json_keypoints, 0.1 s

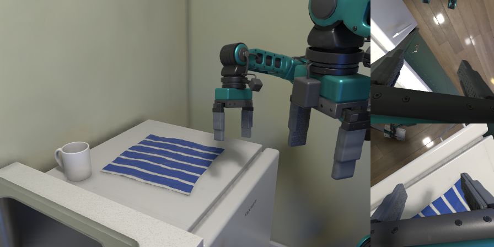R 313 -399 156, 9 27 -96, 91 36 19, 94. L 346 -30 289, 0 0 -100, 0 100 0, 94. Camera 650 329 511, -25 -89 -38, -96 28 -1
{"right": {"points": [301.4, -431.3, 271.4, 260.5, -419.7, 145.5, 364.7, -378.9, 167.0]}, "left": {"points": [345.6, -29.4, 408.6, 345.6, 27.5, 288.6, 345.7, -86.5, 288.7]}}

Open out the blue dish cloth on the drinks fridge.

{"right": {"points": [326.4, -434.2, 247.1, 280.1, -407.8, 125.5, 392.4, -394.1, 139.0]}, "left": {"points": [345.6, -29.3, 408.7, 345.5, 27.6, 288.7, 345.6, -86.4, 288.7]}}
